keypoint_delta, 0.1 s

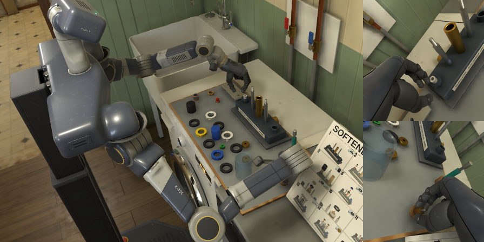R 206 945 783, 0 100 1, 14 -1 99, 10, tips 15 33 125, 24 57 126, 7 58 125, -10 40 66, -22 39 59. L 109 874 1206, 2 100 -2, -100 2 6, 19, tips 15 -30 125, 24 -64 126, 6 -64 125, -10 -40 60, -22 -41 53. Base. Camera 1839, -9 64 76, 99 15 0

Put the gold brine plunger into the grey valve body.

R499500501502499508499499490t500509498i499498499m499495499r500500498l501500498 L458512529494501501503501501t500500500i500499500m500499500r500500502l501501503 B500500500
